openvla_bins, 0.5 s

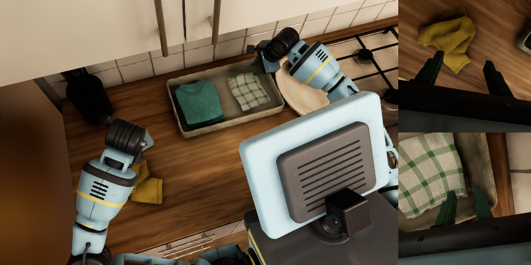R 217 -245 1181, -27 21 94, -22 -96 16, 28. L -186 63 879, -12 26 96, 84 -49 24, 67. Base. Camera 1944, 1 -42 -91

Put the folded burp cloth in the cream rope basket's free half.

148 146 108 118 145 120 25 128 128 128 128 128 128 155 128 128 128
